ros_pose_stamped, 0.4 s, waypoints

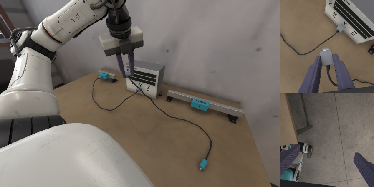R 429 -409 415, 0 0 -100, 0 -100 0, 128. L 360 403 243, 25 24 -94, 93 -33 16, 27. Base. Head 48 36. Camera 129 65 427, 54 60 -59, 74 -67 0
right_pose: {position: {x: 0.4294, y: -0.4087, z: 0.4148}, orientation: {x: 1.000, y: 0.000, z: -0.001, w: 0.001}}
right_gripper: {position: 0.1280}
left_pose: {position: {x: 0.3596, y: 0.4033, z: 0.2427}, orientation: {x: -0.797, y: -0.577, z: -0.174, w: 0.026}}
left_gripper: {position: 0.0272}
base: {forward: 0.0000, left: 0.0000, turn_left: 0.000}
head: {pan: 0.838, tilt: 0.629}

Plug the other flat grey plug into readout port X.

right_pose: {position: {x: 0.4294, y: -0.4096, z: 0.4148}, orientation: {x: 1.000, y: 0.000, z: 0.001, w: 0.000}}
left_pose: {position: {x: 0.3599, y: 0.4028, z: 0.2428}, orientation: {x: -0.797, y: -0.577, z: -0.174, w: 0.028}}
left_gripper: {position: 0.0000}
base: {forward: 0.0000, left: 0.0000, turn_left: 0.122}
head: {pan: 0.837, tilt: 0.629}
